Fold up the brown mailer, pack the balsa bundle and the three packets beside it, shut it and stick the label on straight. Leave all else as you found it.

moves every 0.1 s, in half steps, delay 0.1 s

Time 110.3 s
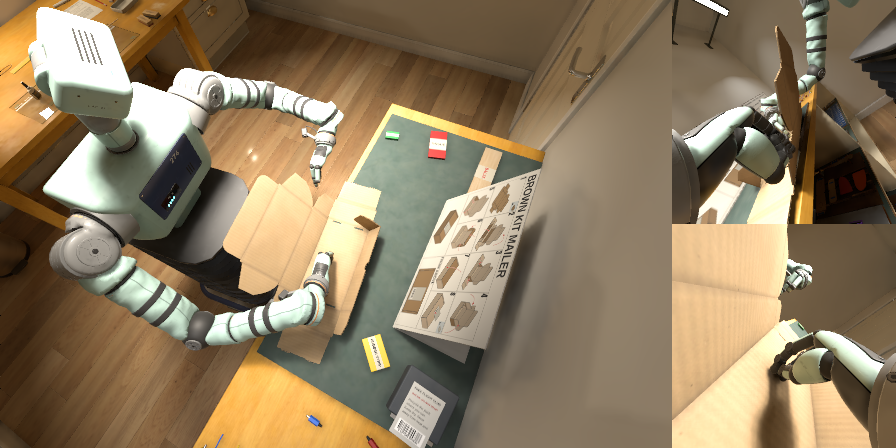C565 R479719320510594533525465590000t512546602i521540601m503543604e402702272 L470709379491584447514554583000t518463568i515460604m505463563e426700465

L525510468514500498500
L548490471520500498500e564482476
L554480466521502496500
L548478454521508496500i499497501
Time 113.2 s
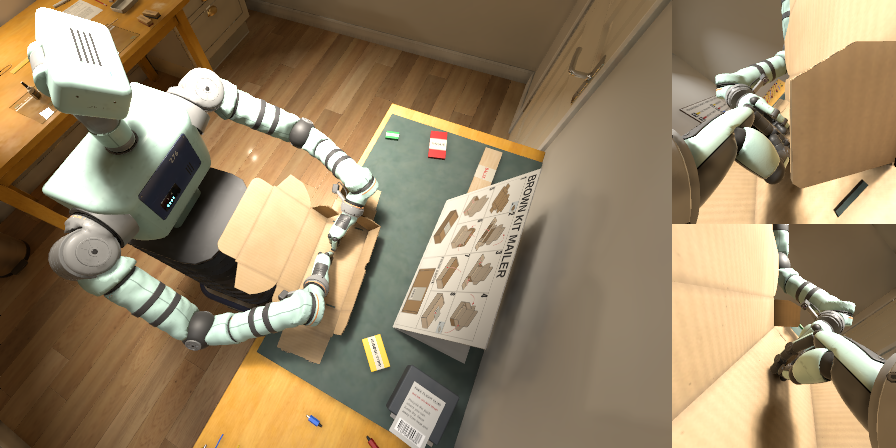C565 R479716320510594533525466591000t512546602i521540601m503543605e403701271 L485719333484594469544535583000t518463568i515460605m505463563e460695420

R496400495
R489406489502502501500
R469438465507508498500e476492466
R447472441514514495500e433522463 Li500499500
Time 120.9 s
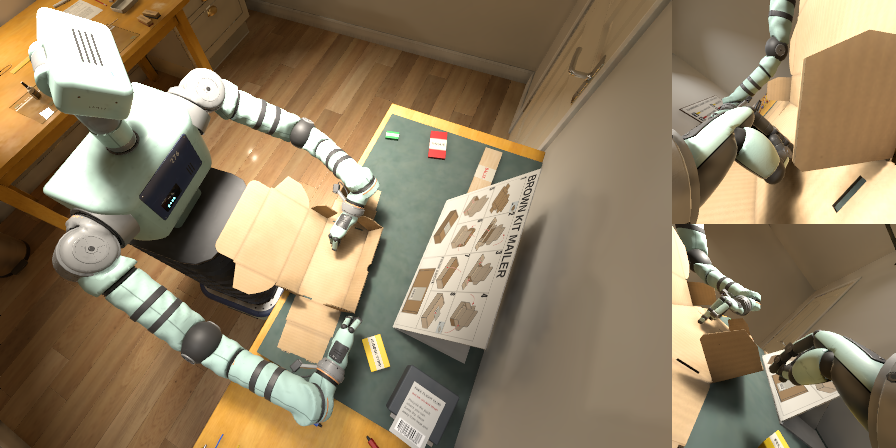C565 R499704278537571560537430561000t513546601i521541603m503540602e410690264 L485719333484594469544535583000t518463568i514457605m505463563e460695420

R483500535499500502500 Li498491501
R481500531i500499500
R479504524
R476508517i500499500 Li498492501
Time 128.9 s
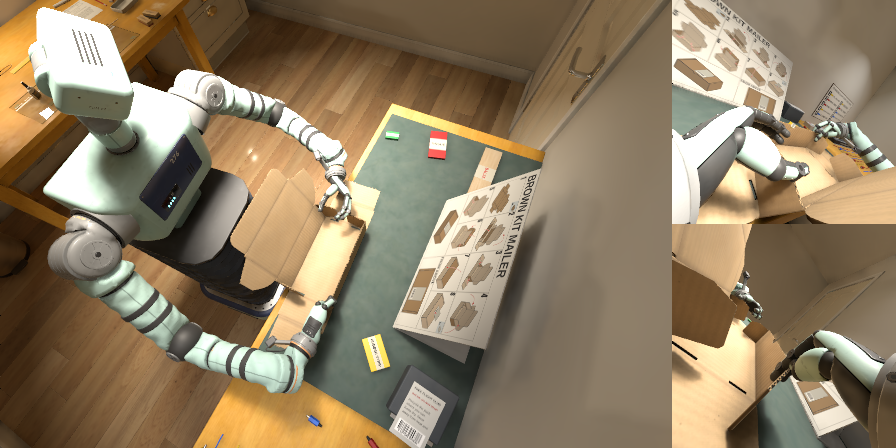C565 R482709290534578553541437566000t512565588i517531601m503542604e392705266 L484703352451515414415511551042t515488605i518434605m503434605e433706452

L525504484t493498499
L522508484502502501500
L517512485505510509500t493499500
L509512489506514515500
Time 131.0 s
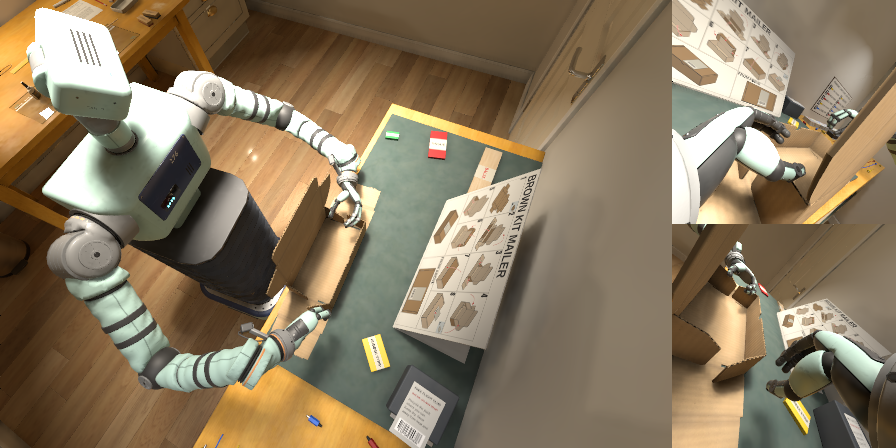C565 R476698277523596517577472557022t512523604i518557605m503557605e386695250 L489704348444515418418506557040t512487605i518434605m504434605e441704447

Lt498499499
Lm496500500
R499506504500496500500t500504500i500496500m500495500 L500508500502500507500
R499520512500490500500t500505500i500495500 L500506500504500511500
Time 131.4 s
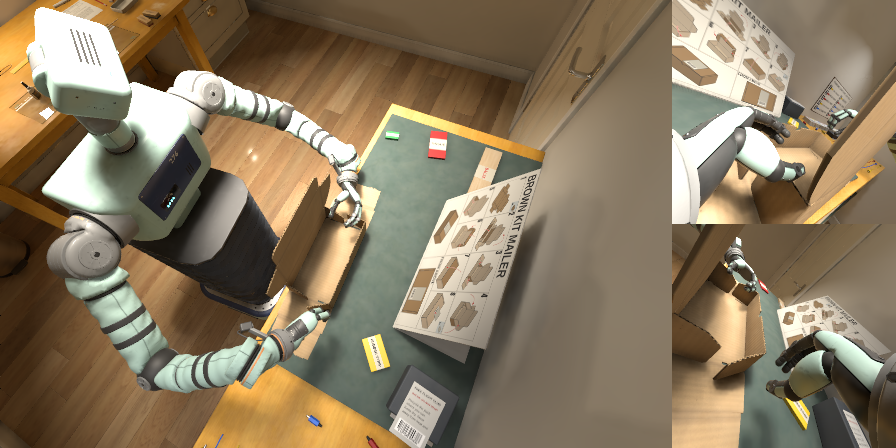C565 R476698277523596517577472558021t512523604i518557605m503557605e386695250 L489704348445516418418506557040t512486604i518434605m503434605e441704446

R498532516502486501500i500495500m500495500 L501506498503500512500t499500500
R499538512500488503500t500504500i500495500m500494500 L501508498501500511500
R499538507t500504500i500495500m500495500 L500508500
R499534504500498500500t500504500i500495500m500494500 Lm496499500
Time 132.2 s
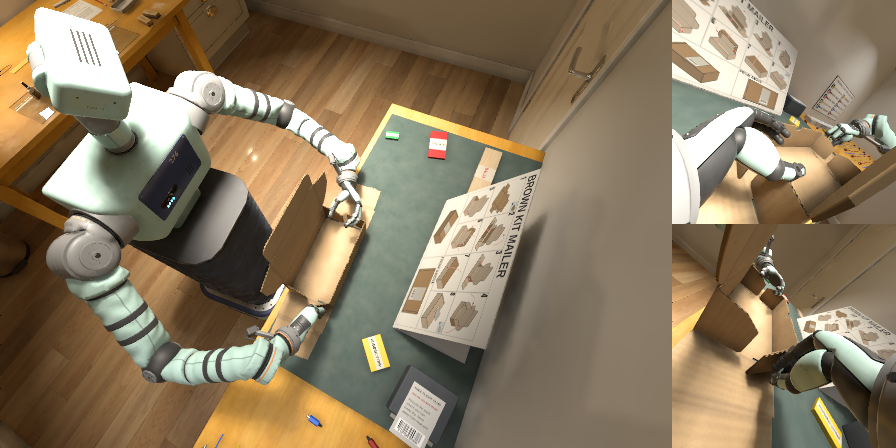C565 R473712285518596521562472574000t513533605i518544606m503542606e385700254 L489704348444515418418502557040t512487605i518434605m503435605e442702448

R492498547500482500500t500504499i499495499m500498499 Lm497499500
R505498549500490500500t501514495i499489496m500496498
R510498543t501508497i499494498m500499499 Lm497498499
R506498522t501503499i500497499m500500499
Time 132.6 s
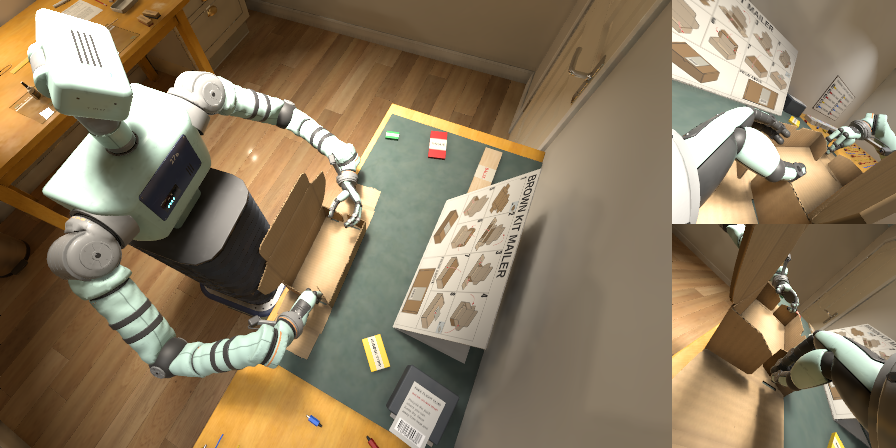C565 R472712295516596523555472579000t512536604i518541605m503540605e388701257 L489704348444515418418502557040t513487604i518434605m503435605e442703448

R499484507t501501500i499499500m500501500
R492450504t501503499i499498499
R487430495504500498500t501503499i499499499m500501500
R487440475515496491500t501495500i500507501m500509501 Lm496499500
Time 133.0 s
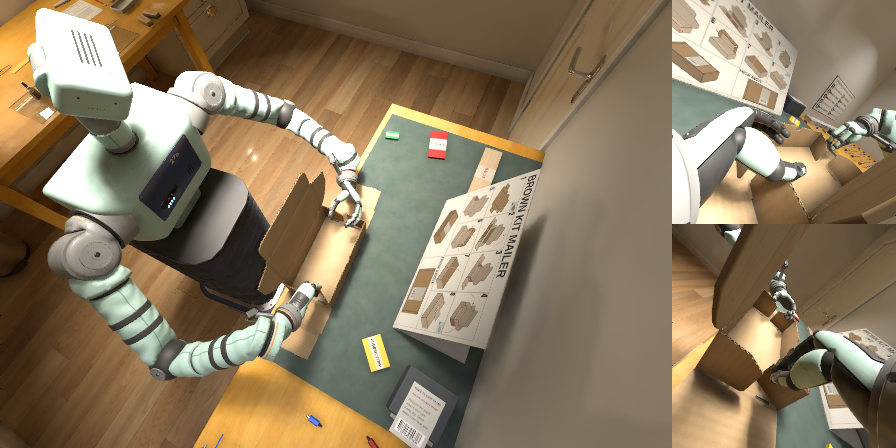C565 R471702295517596524555471578000t512535604i517543605m503542605e388697254 L489704348444515418418502557040t513487604i518434605m503434605e442703448

R484460452527492485500t500483501i501520502m500515501e475506493 Lm496499501
R479482430536488480500t500479500i501520500m500522500e464520505
R476498418541486476500t500483500i500516499m500516500e464522507
R474506416542486475500m500510499
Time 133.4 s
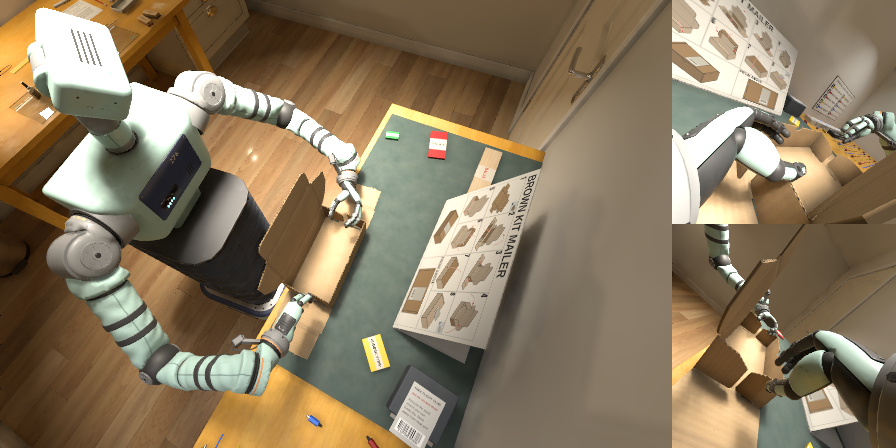C565 R466697282527583548542445572032t512517605i518562606m503562605e382700253 L489704348444515418418502557041t513487604i518434605m503434606e442702448

R472516422537488478500
R465536435520494488500
R459550442 Lt499499500m497499499
R455556447 Lm497499499
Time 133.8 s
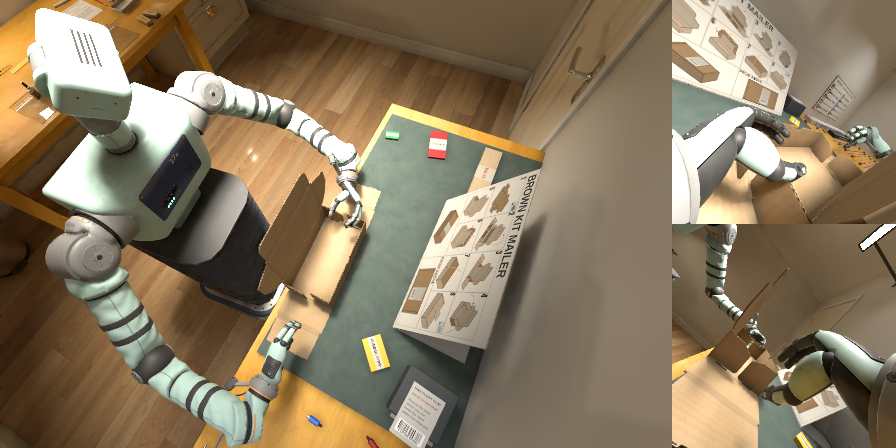C565 R459703267533570563532429563039t513513605i518565606m503565605e375702253 L489704348444515418418502557041t513487604i518434605m503434606e442702448

R462548458 Lt498499500
R482526478 Lm497499500
hold
hold
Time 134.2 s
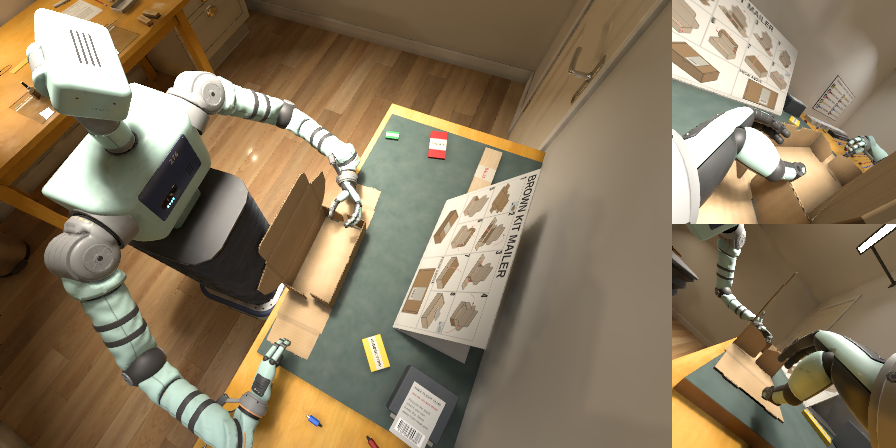C565 R454710261532570563532429563039t513513605i518565606m503565605e372702252 L489704348444515418417502556040t513487604i518434605m503434605e442703448

R501508506 L500510500499502504500t499500500
R503518510 L498512499497502500500
R504520511
R504518511 Lt497500500
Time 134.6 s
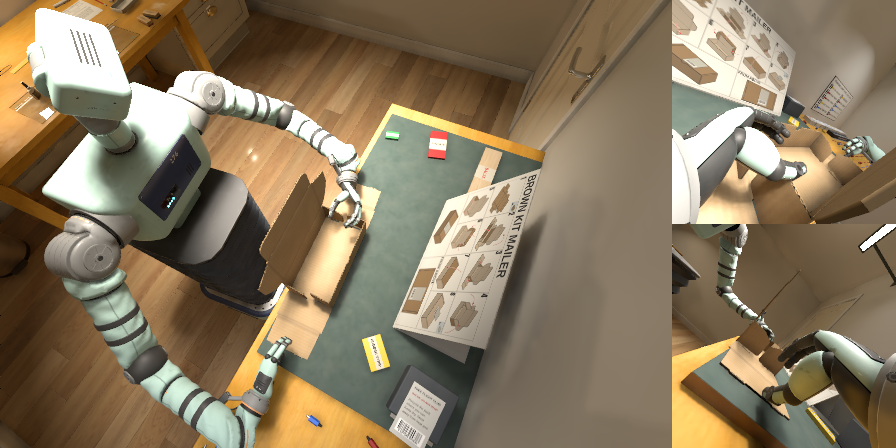C565 R454713263532571563532429563039t513513605i518565606m503565605e372703253 L489704348444516418418505557040t514486605i518434605m503434605e441703447

R504510511
R506502512 Lt496501500
R507500513
R507500513t500498500 Lt495501500m497500500
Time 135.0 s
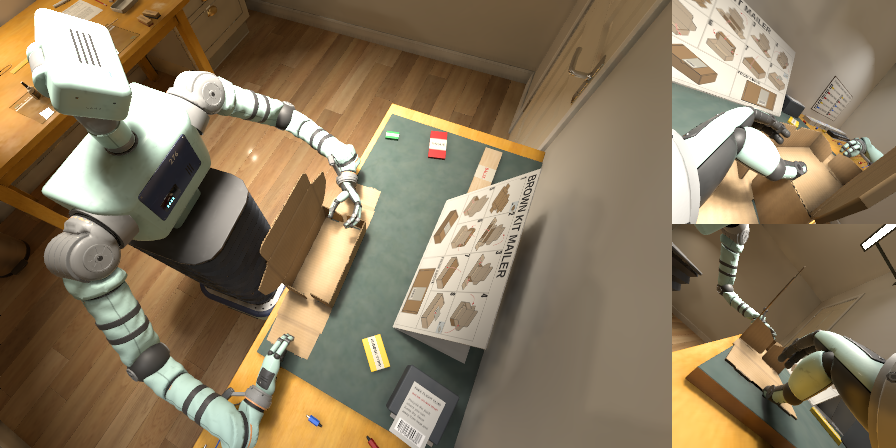C565 R455715265532571563532430563038t513514605i518565606m503565605e373704254 L489704348444516418418504557040t514487605i518434605m503434605e441703447

R505498509
R504498508t500499500
R504496508
R502494507
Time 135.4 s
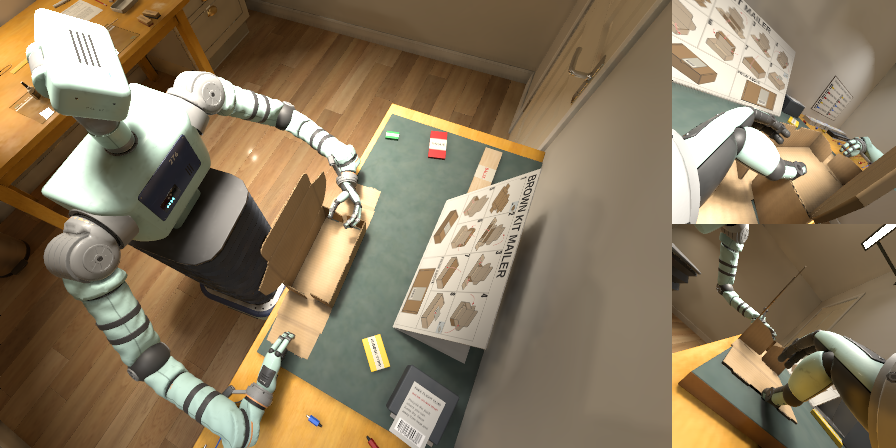C565 R455714266532571562532430563041t512511604i518565606m503565605e373704255 L489704348444516418418504557040t514487605i518434605m503434605e441703447

R504490505 Lt495501499
R504486505t501503500
R502478504
R502472507t501506500
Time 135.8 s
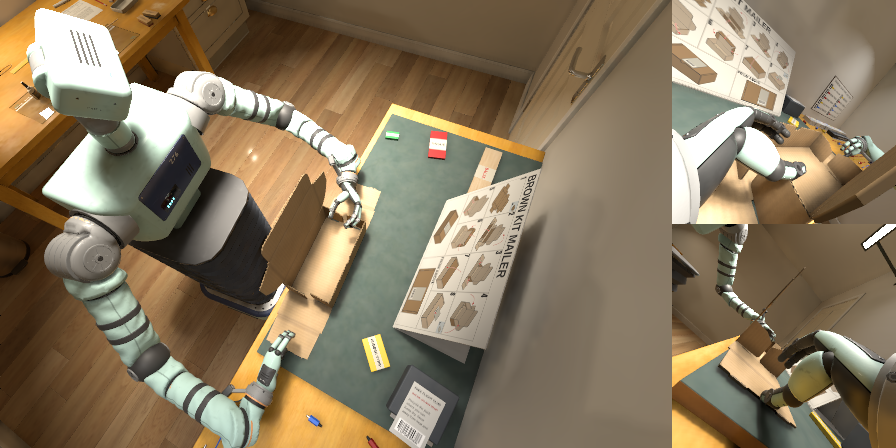C565 R455711266532571563532430563043t513509605i518565606m503565605e373704254 L489704348444516419418504557040t513486604i518434605m503434605e441703447

R504470511 Lt495502500
R507472513t501507500
R509472517t501508500 Lt495502500
R508476519t500510499
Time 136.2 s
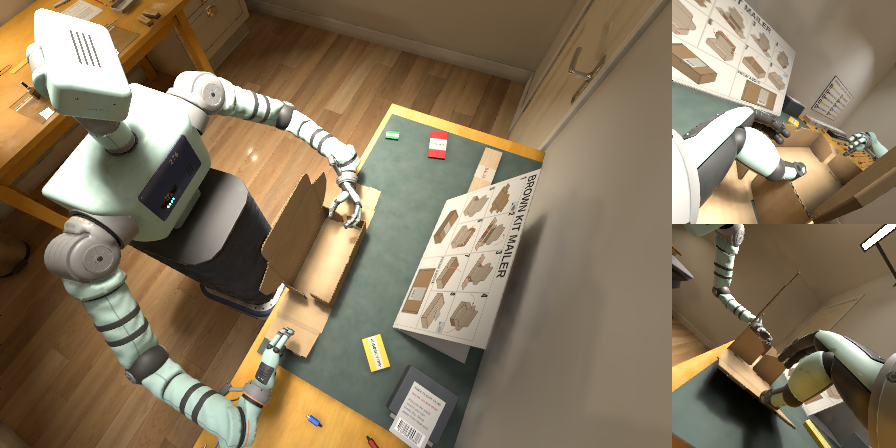C565 R456705268532571562532430564045t513508605i518565606m503565605e373703253 L489704348444516419418504557040t513487605i518434605m503434605e441703447

R506486515
R504494511t500511499 Lt495502499
Rt500510499
Rt501510499
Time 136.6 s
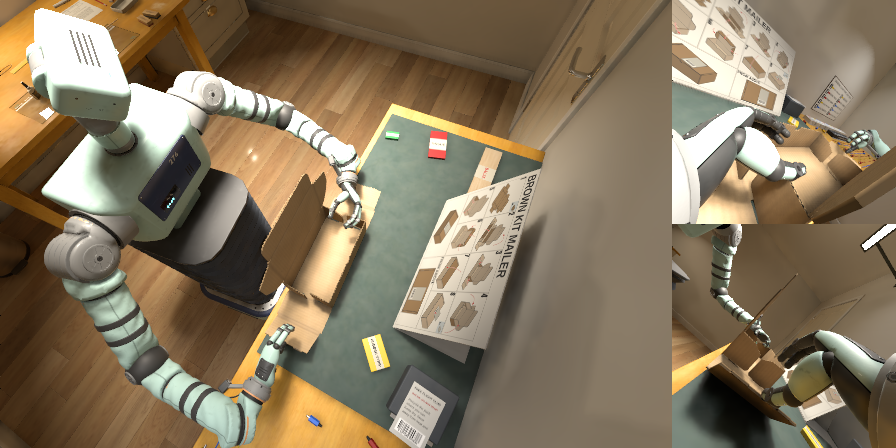C565 R457703269532571562532430564040t513512604i518565606m503565605e373702253 L489704348444516419418504557040t513487604i518434605m503434605e441703447

hold
Lt494502500
Rt500505500 Lm498500500
Rt500503500
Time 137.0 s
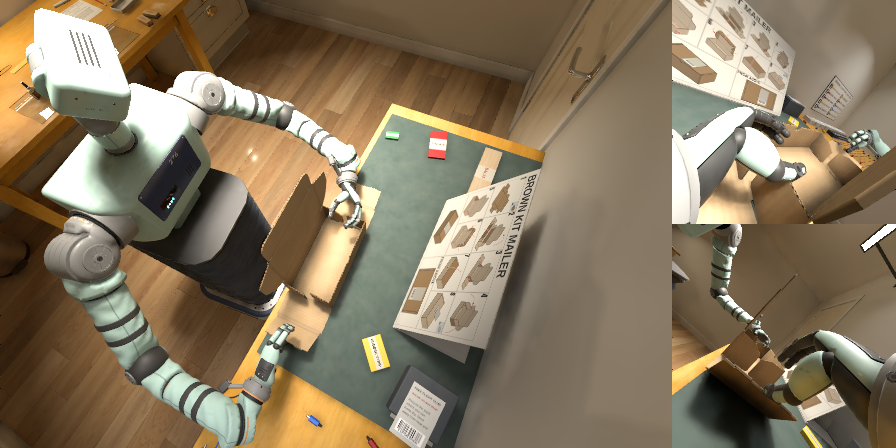C565 R457703269532571562532430564035t513517604i518565606m503565605e373702253 L489704348444516419418504557041t513487604i518434605m503434605e441703447

hold
R502502507t500501501
R496502492t500500501
R488502473 Lm498499500
R485514468t500498500
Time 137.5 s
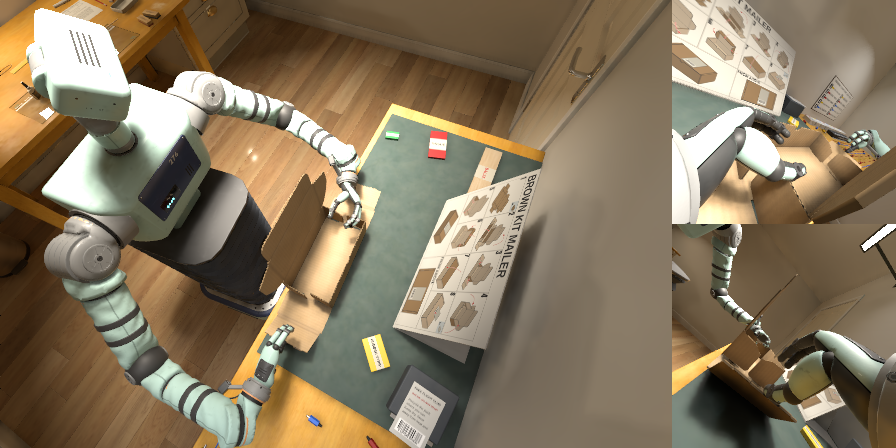C565 R456704267532571563532430563036t513517605i518565606m503565605e372702252 L489704348444516419418504557040t513487605i518434605m504435605e442703447

R487530472t500497500
R496540489500502500500t500491500i500505500m500505501
R505542509
R513528528e510520526
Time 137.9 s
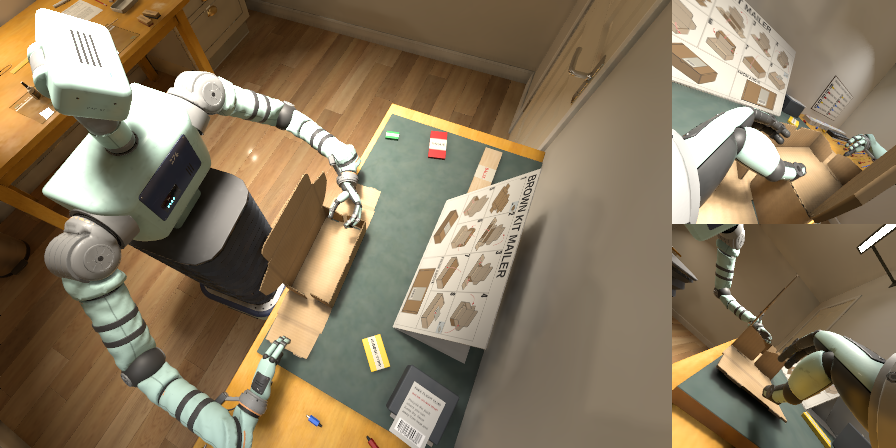C565 R454711263533571563532429563043t513512605i518568606m503568605e372703253 L489704348444516419418504557040t513487605i518434605m504434605e442703447

R518508542
R520494549 Lt495501499m497499500
R520488549
R516474541
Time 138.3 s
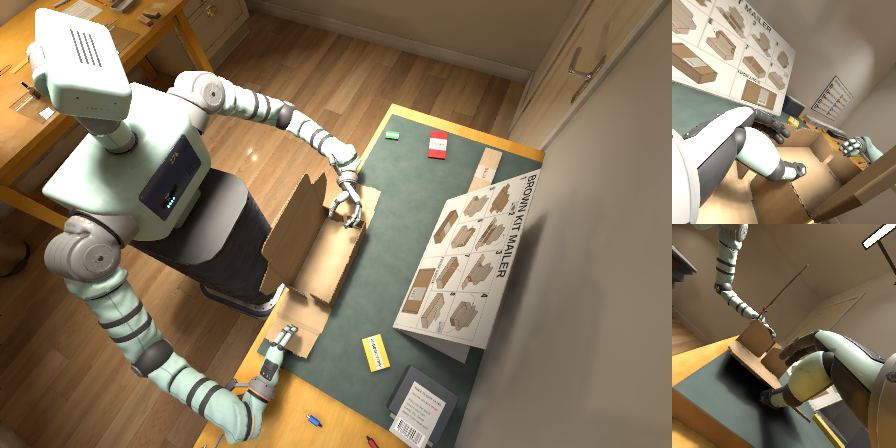C565 R458713272533571562533430563050t513508605i518570606m503570606e374707258 L489704348444516419418504557040t513487604i518434605m504434605e441703447

R514462534
R512456527
R512452524 Lt495502500
R513454528
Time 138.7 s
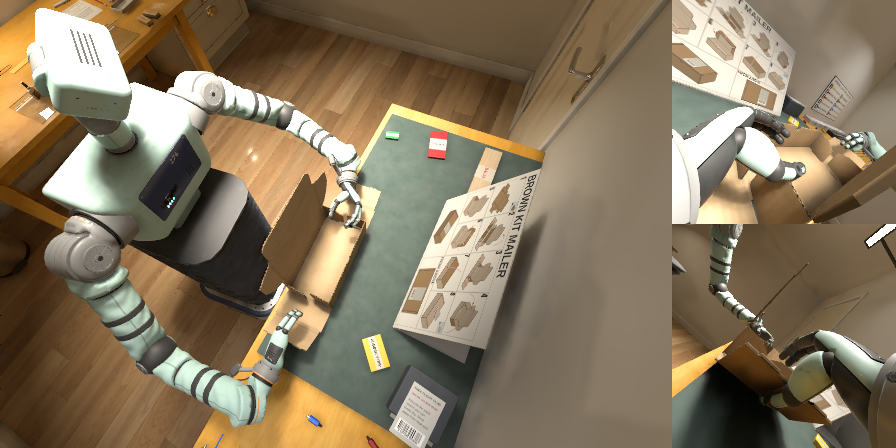C565 R461705278533571562533430563051t513506605i518570606m503570606e376706258 L489704348444516419418504557040t513486604i518434605m504434605e441703447

R514456531t500503500 Lt494503500
R514458534
R515464539
R517470544t500504500
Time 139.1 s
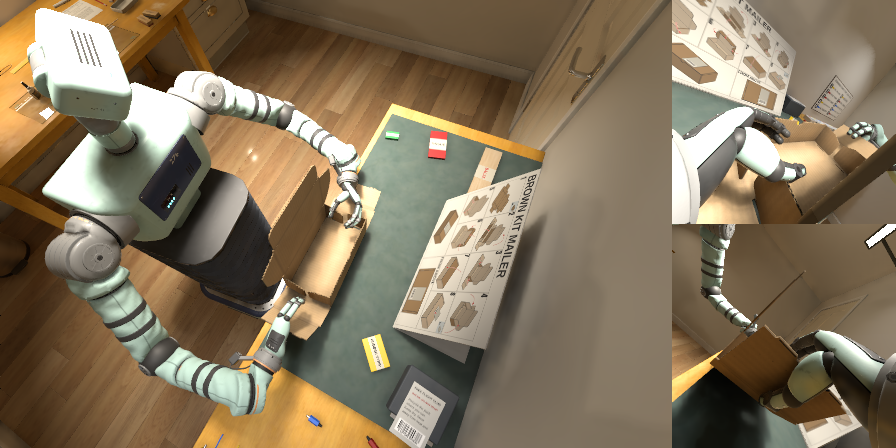C565 R464696285533571562533430563050t513507605i518570606m503570606e379705258 L489704348444516419418504557042t510489605i518434605m503434605e441703447

R518474545t500502499 Lt498500500
R522484547t500503499e527508524 Lt502499500m499500501
R523490551 Lt503499500
R522498553t501507500 Lt504493500i499504500m501502500
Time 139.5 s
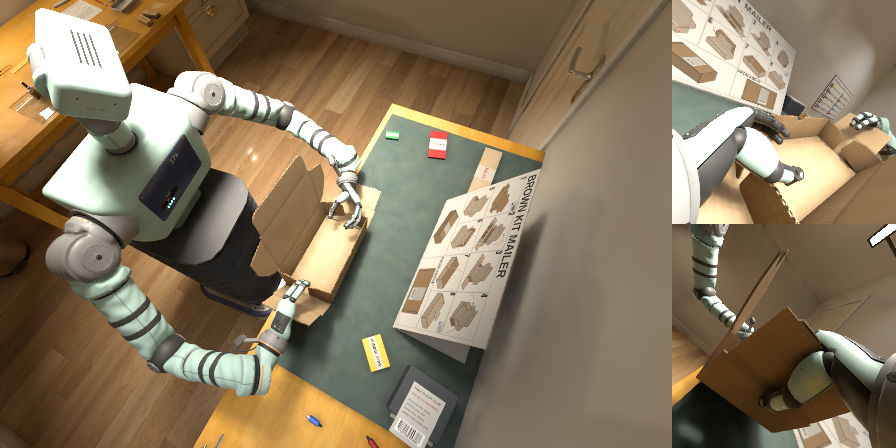C565 R468691295532571562533430563053t512504604i518570606m503570606e384706262 L489704347444516419418504557043t509489604i518434605m502433606e441703447

R521506552t501507500 Lt503488499i499508499m501505499
R518520542t501508501
R513534533 Lt501495499i500502499m499502499
R509528525t501511501 Lt500501500i500498500
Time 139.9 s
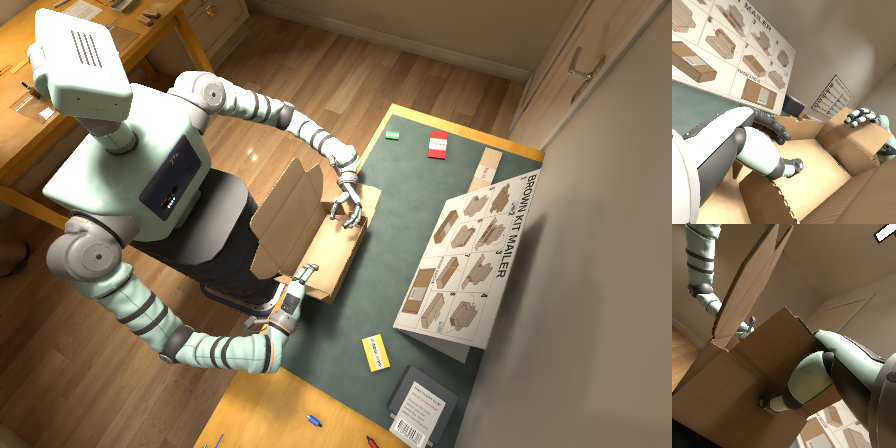C565 R472694304532571562533430563055t512503604i518570606m503570606e387708267 L489705348444516419418503557026t514478604i517441605m504437605e441703447

R504510511t501513500 Lt499504501i500496501m500498500
R490482480500500500500t501514500 L499504502t499505501
R476456446498500503500t501515500 Lt499505500i500497500
R466462420499504507500
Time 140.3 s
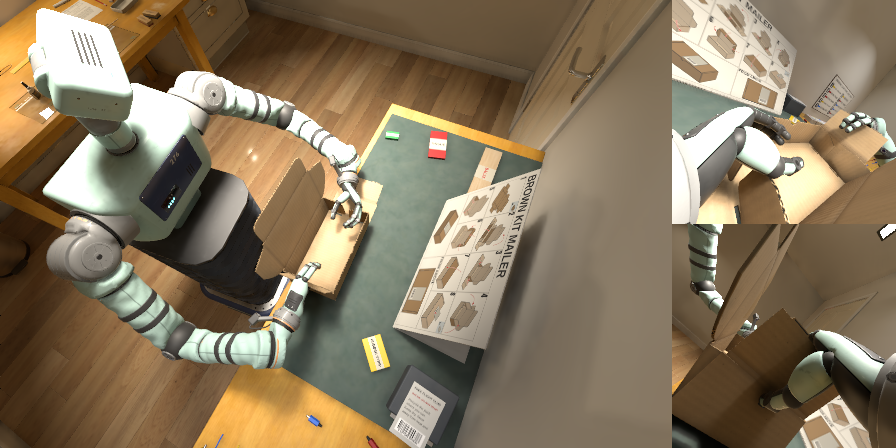C565 R471693301532572561533431564046t513511604i518570606m503570606e385706262 L489705348444516419418503557032t514481605i517438605m504436605e442703447

R460486405505508514500t501504500e462480455 Lt498503500
R459506400509512517500t500501500 Lt498503500m499499500
R459516400515516519500t500495500
R459520400517518521500t499492500
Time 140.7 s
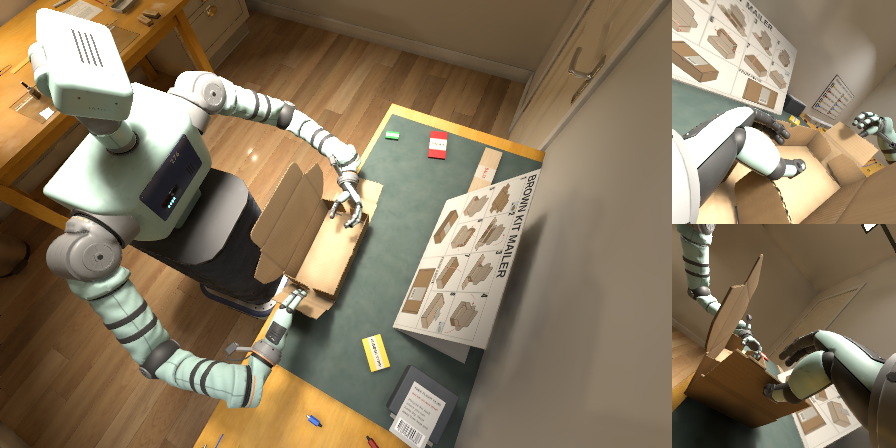C565 R462691281529573562545432558041t513516604i518570606m503570606e375702253 L489705348444516419418503557036t515484604i517436605m504436605e442703447

R459520402518518522500 Li500499500m500499500
R466526417520522526500
R471534439525526530500
R477542467530530536500t500499500
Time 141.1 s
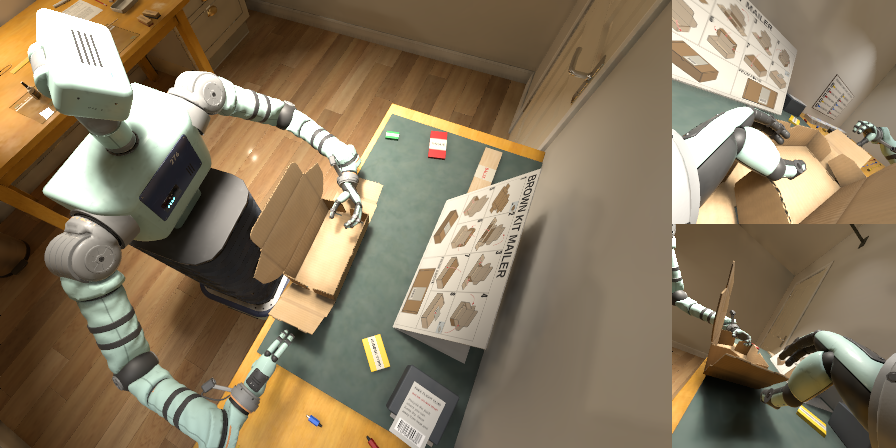C565 R454696261527567569565435539048t512509604i518570606m503570606e364700249 L489705348444516419418503557037t514484604i517435605m504435605e442703447

R485548491534534541500
R491548505535536543500
R496546512535538543500e455520526
R511542529534538544500
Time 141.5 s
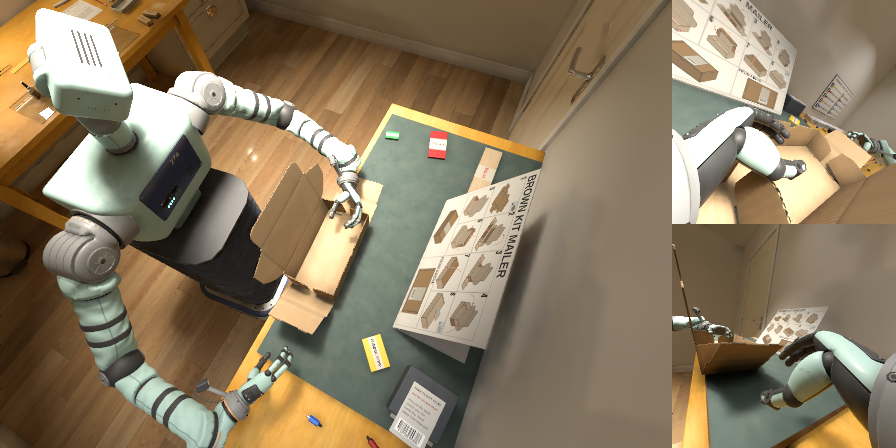C565 R451707259527556579589454503049t512508604i518570606m503570606e353704253 L489705348444516419418503557037t514485604i517435605m504435605e442703447

R527538547534538544500
R537536557535538543500
R540534559535536540500
R528520539522524527500
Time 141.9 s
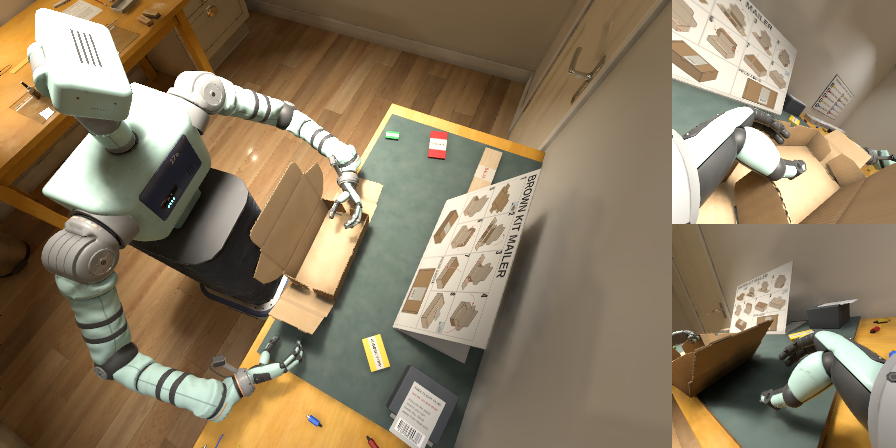C565 R458716270533543584594490468049t512508604i518570606m503570606e350705255 L489705348444516419418503557037t515485604i517435605m504435605e442703447

R509504515507510511500
hold
hold
R502498501
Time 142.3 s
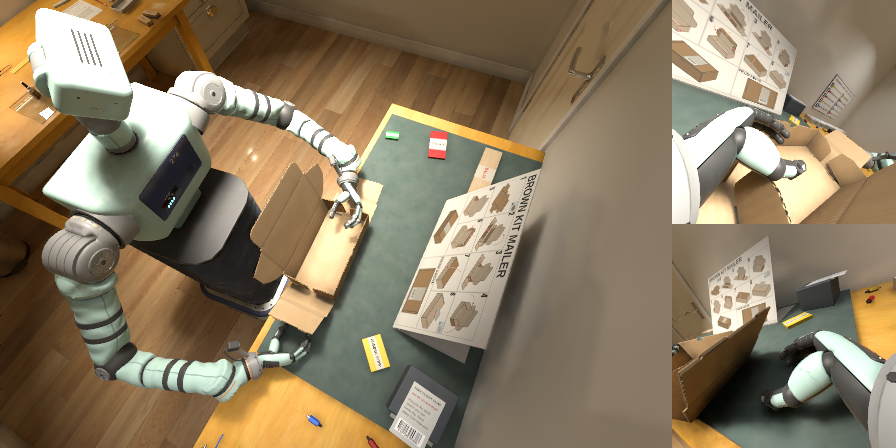C565 R460717273536540584592500460049t512508604i518570606m503570606e350705255 L489705348444516419418503557037t515485604i517435605m504435605e442703447

Re507520523
Re513538545
Re518540555
Re521538557
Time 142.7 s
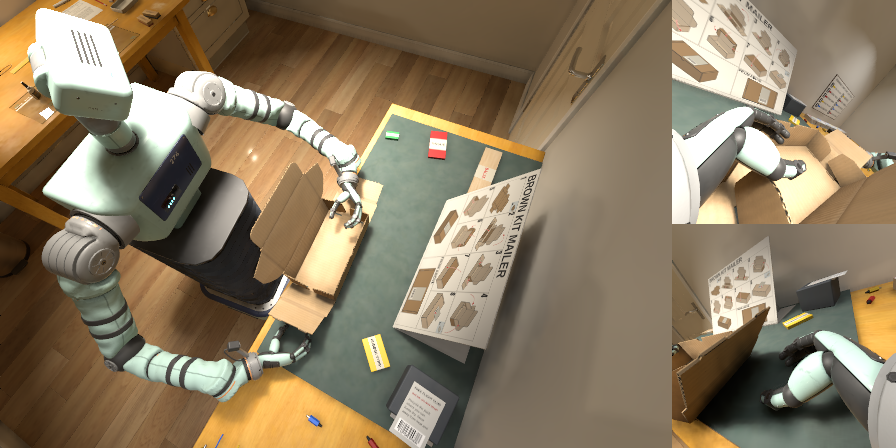C565 R460717273536540584592500460049t512508604i518570606m503570606e353711263 L489705348444516419418503557037t515485604i517435605m504435605e442703447

Re520528543
hold
hold
R508498516 L498504503492500504500
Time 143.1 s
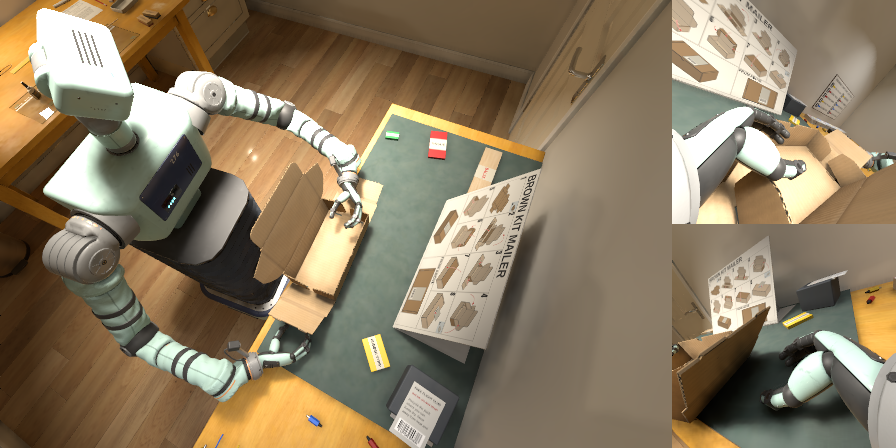C565 R460717273536541584592500460049t512508604i518570606m503570606e355715268 L489705348444516419418503557037t515485604i517435605m504435605e442703447

R514498531 L498504506486500505500
R516496538 L497506508486500505500
R516496535 L495506506486500505500
R510498520
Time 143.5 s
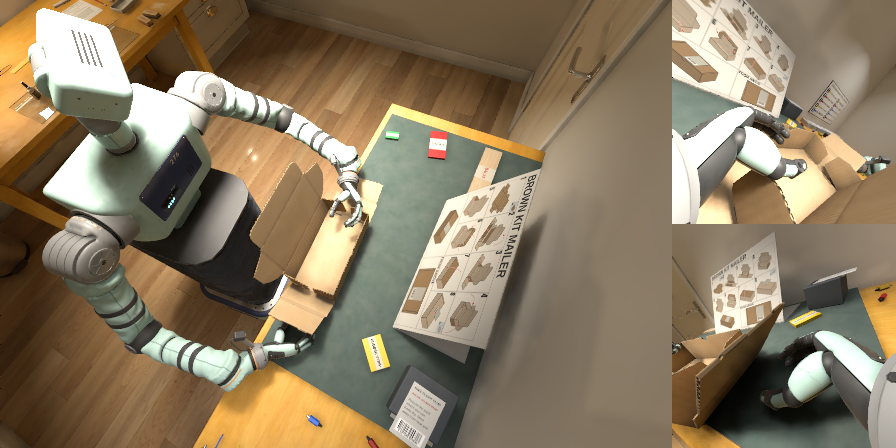C565 R464717280536541584592500460049t512508604i518570606m503570606e357716271 L489704349443509418418506557036t516484604i517435605m504435605e439706445

L495508504493498502500
hold
hold
hold
hold
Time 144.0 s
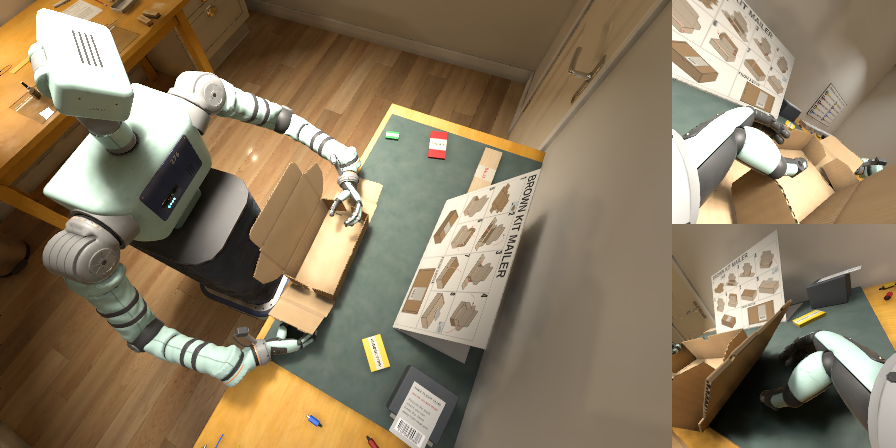C565 R464717281536541584592500460049t512508604i518570606m503570606e358717271 L489704349443508418418506557036t517483604i517435605m504435605e439706445

hold
R496496502
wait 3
L496508499t496492499i500508500m500506500
L497510498494498501500t497481495i500517497m500511498
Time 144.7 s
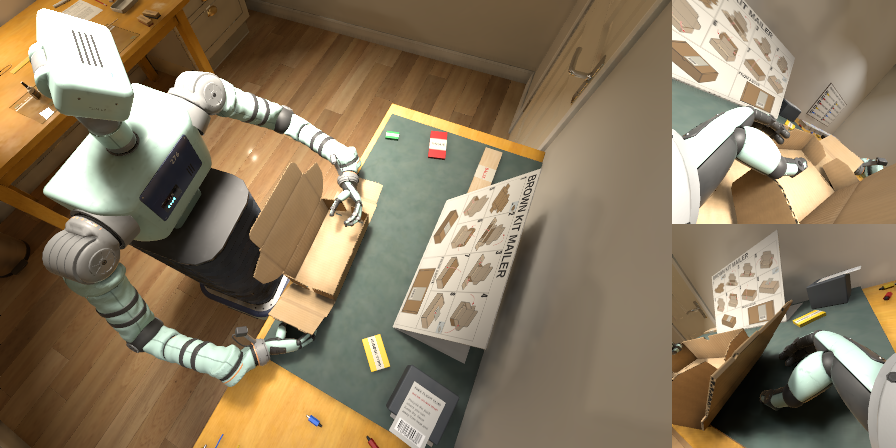C565 R464717281536541584592500460049t512508604i518570606m503570606e357716271 L489704349443508418418506557036t517483604i517435605m504435605e439706445

L497510498494498498500t499468488i500524493m500514496
L497508498t501466482i499525490m500515495
L497508498494500501500t500481490i499514494m500510497
L498508496494500501500t499493497i497509497m500504500
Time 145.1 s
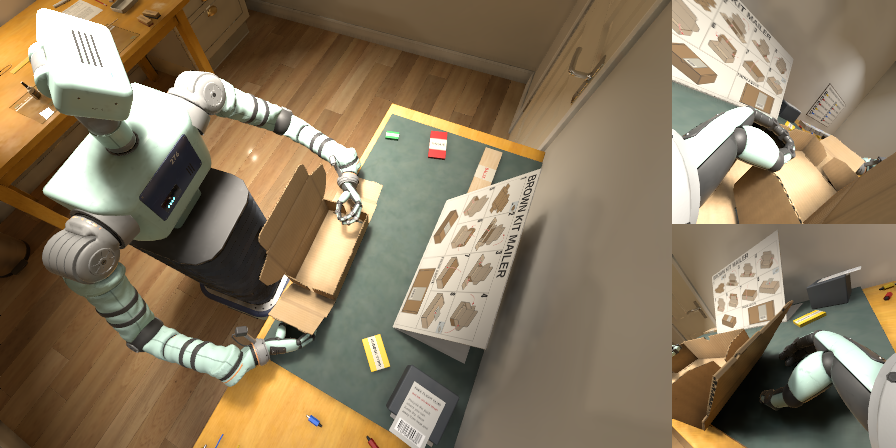C565 R464717281536541584592500460049t512508604i518570606m503570606e357716271 L489704349444509418418509557000t516457597i521454601m504451601e438707444

Lt500500501i496504499m500500502
R500498500 L497508498496500502500t501502502i499506499
L498508496496500502500t500505503i500504500m499499502
L498508496496500502500t500506504i500503500m499498502
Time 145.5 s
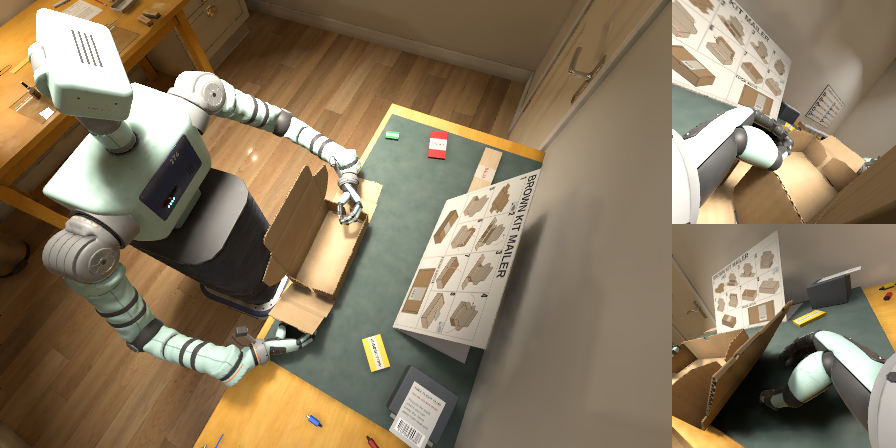C565 R464717281536541584592500460049t512508604i518570606m503570606e357716271 L489705348444509418419512557000t514457598i517452603m504453602e438708442

L500508497496500502500t500508504i500501500
L500508497496500502500t500511504i500498501m500497501
Lt499512503i500496501m500497501
Lt498511503i500496501m500497501
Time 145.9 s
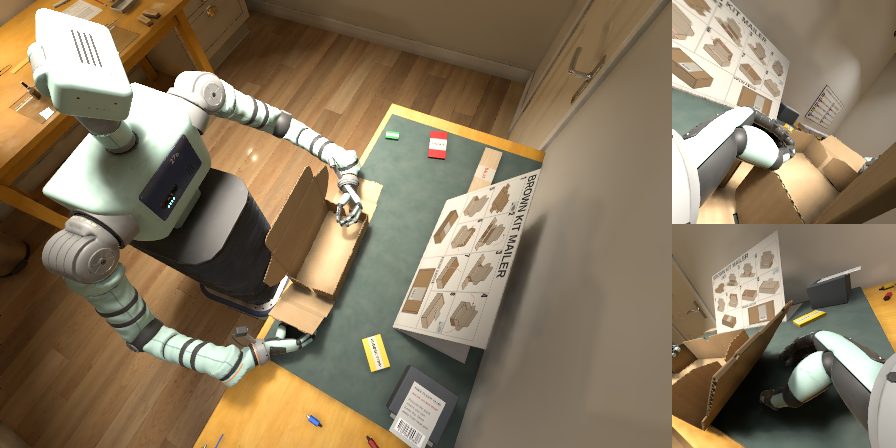C565 R464717281536541584592500460049t512508604i518570606m503570606e357716271 L489705347444510418419514557002t515465602i518452604m504450604e438708442

Lt497510502m500497501
Lt497508502
R502496504 Lt497507501
R506486518500498500500 Lt496506500
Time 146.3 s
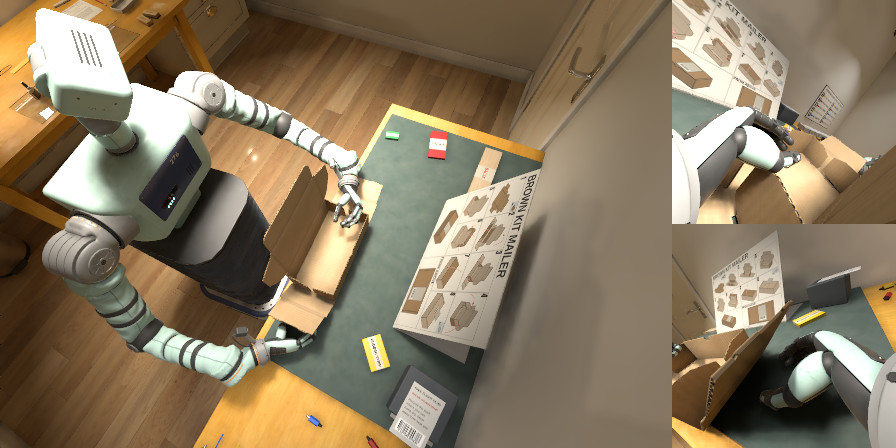C565 R464717281536541584592500460049t512508604i518570606m503570606e357716271 L489705347444510418419514557013t514473605i518448605m504447605e438708442

R513476533e515504509
R516470535 Lt496504500m499500501
R515468537
R513470538496500495500 Lt495503500
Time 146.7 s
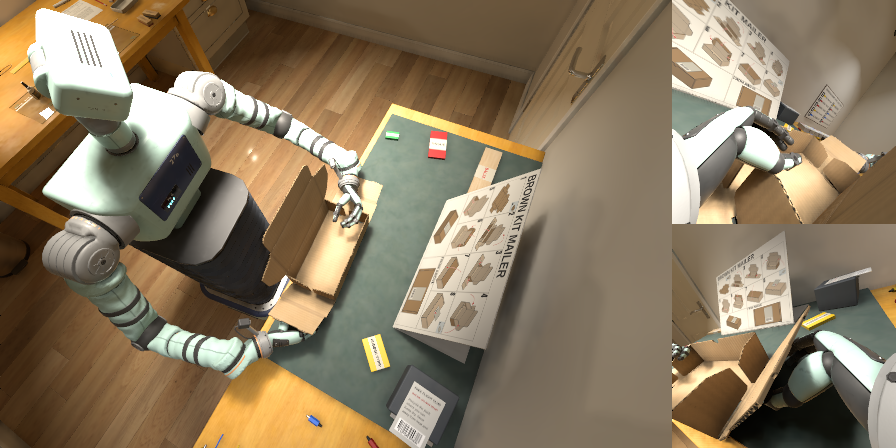C565 R467712287535541584592500461049t512508604i518570606m503570606e361717273 L490705347444510418419514557015t514475605i518448605m504447606e439708442

R513474535493500487500 Lm499500500
R509476530485502471500
R503478525476502453500 Lm500500499
R497480523471500447500e484518553 Lt496501499
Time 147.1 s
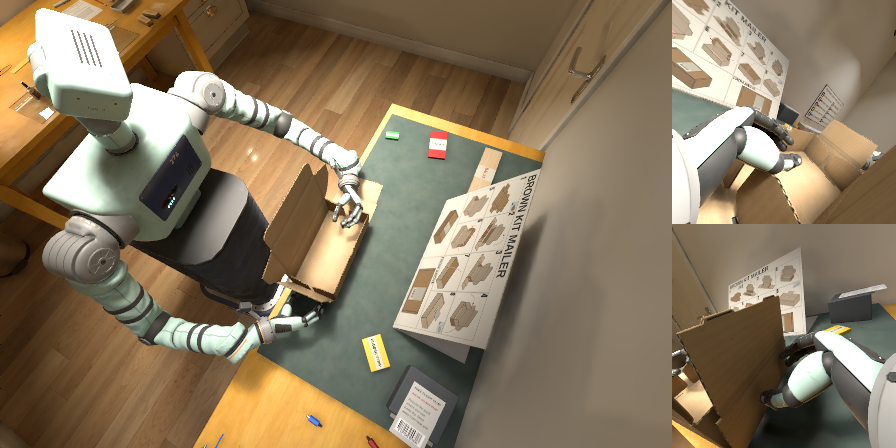C565 R469707294543542580590481461049t512508604i517571606m503570606e361720280 L490705347444510418419514557015t513475605i518448605m503447606e439708442

R497482520468500450500e487514546 Lm500500499
R496484518462500455500e488506529
R493486515455500460500e489504517 Lt495503500
R493488515451500462500i501500499e491502508
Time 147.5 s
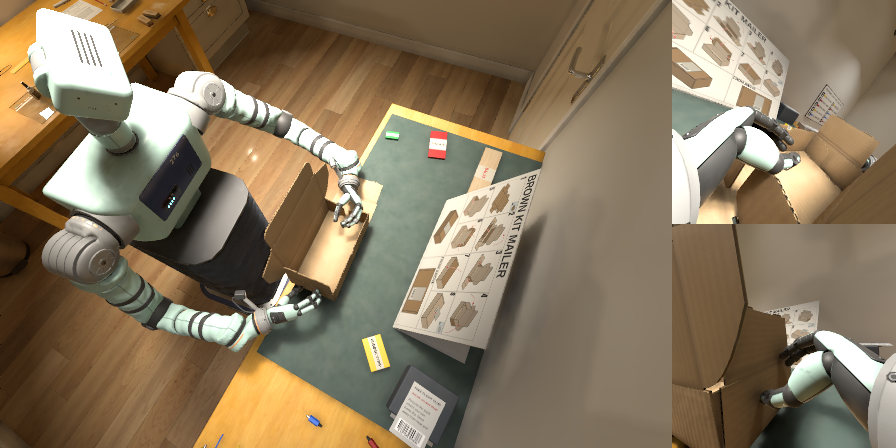C565 R469704297559543568575440472049t512508604i517571605m503570606e358722287 L490705347444510418419513557012t513473604i518448605m503448605e439708442

R492490517450498463500e489496484 Lt497502500
R494490518451488469500e494492465 Lt500495499i500504499m500502500
R495492519451478475500 Lt501489497i500507498m501503499
R496496522450472476500 Lt500490497m500504499
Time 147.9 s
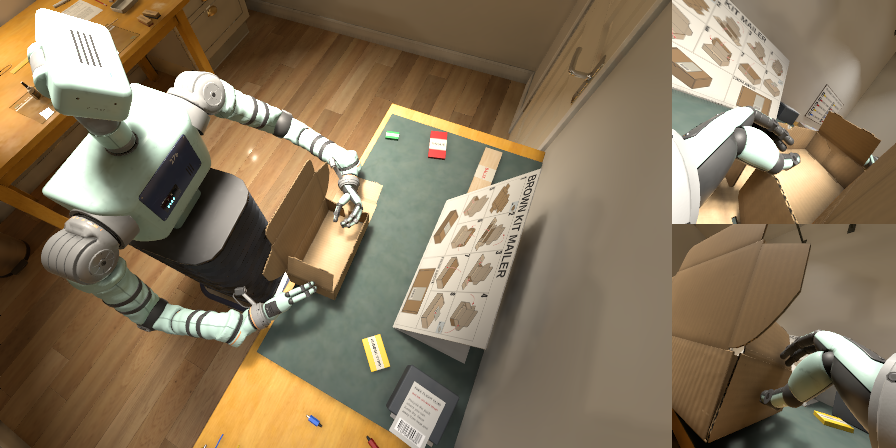C565 R467702299569549554557418503050t512508604i517572604m503570606e357721282 L489705347444511418419513557009t514471604i518450605m503448605e439708442

R497496520452472480500i502498501 Lt499495498i500502499m500502499
R499498512470482489500 Lt499502500i500498500
Ri501498501 L500506503t499504502i500497501m500499501
Lt498505502m500498501
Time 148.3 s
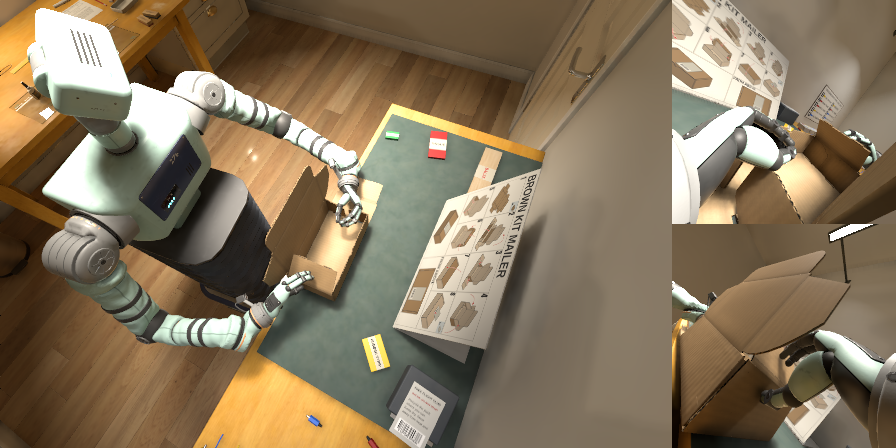C565 R466701302567555550544416533050t512508604i518571605m503570606e360719276 L489705347444510418419514557000t515464602i518453604m504451604e438708442

Lt498505502i500498501
Lt499504501
R501498506492488507500 L499506502496500505500t499504500i500498500m500499500
R504500511482470519500 L502506501496500502500t499504500
